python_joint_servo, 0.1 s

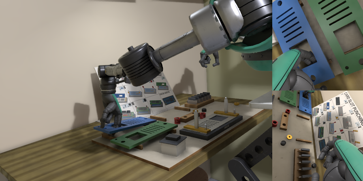R joints 39 50 -4 77 81 -97 -59, 502 -411 1008, 0 0 -100, 50 87 0, 19, tips 17 24 106, 17 71 107, 6 44 74, -10 40 66, -21 39 59. L joints 68 25 -67 55 60 -89 -54, 563 252 862, -12 66 -74, -13 73 67, 43, tips 15 -19 123, 24 -80 125, 6 -75 124, -10 -40 59, -22 -40 53. Torso joints 305. Base. Camera -220 815 1178, 72 -67 -18, -69 -72 -9
right.servo_j([0.677, 0.874, -0.063, 1.352, 1.406, -1.695, -1.024])
right.gripper.move(0.019)
right.move_thumb(0.017, 0.024, 0.106)
right.move_index(0.017, 0.071, 0.107)
right.move_middle(0.006, 0.044, 0.074)
right.move_ring(-0.010, 0.040, 0.066)
right.move_little(-0.021, 0.039, 0.059)
left.servo_j([1.184, 0.438, -1.172, 0.953, 1.055, -1.545, -0.942])
left.gripper.move(0.043)
left.move_thumb(0.015, -0.019, 0.123)
left.move_index(0.024, -0.080, 0.125)
left.move_middle(0.006, -0.075, 0.124)
left.move_ring(-0.010, -0.040, 0.059)
left.move_little(-0.022, -0.040, 0.053)
torso.move(0.305)
base.move(0.000, 0.000, 0.000)

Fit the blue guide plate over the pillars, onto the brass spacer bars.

right.servo_j([0.677, 0.874, -0.063, 1.350, 1.407, -1.695, -1.026])
right.move_thumb(0.017, 0.023, 0.106)
right.move_ring(-0.010, 0.040, 0.065)
right.move_little(-0.022, 0.040, 0.059)
left.servo_j([1.171, 0.457, -1.148, 0.974, 1.077, -1.526, -0.950])
left.gripper.move(0.042)
left.move_index(0.024, -0.078, 0.125)
left.move_middle(0.006, -0.075, 0.125)
left.move_ring(-0.010, -0.041, 0.058)
left.move_little(-0.021, -0.040, 0.054)
